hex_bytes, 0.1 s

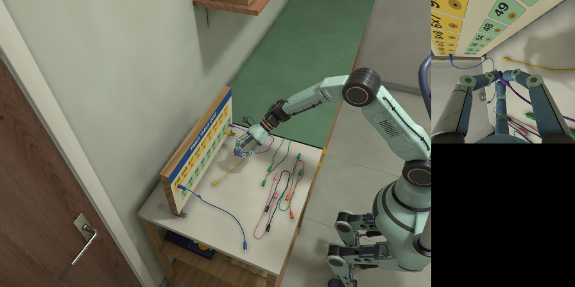R 37 1077 937, -73 58 -37, 61 79 3, 10, tips 0 -16 146, 11 1 144, -12 2 144. Base. Camera 1198, -4 73 68, 100 6 0

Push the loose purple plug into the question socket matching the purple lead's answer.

8567B379783088E8C1FFF800800800800800800800800800800800800
